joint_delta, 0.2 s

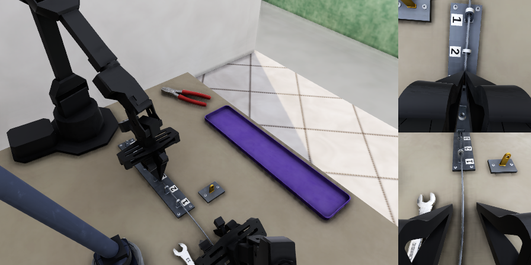R joints 63 16 126 92 21 61, 195 -41 17, -5 69 -73, 99 12 4, 36. L joints 69 -1 132 5 37 163, 169 165 31, 3 -21 -98, -99 -13 0, 1. Camera -9 -328 671, 37 62 -69, 86 -52 0

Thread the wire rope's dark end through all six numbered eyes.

R500500502509500489485 L500500500501499499525
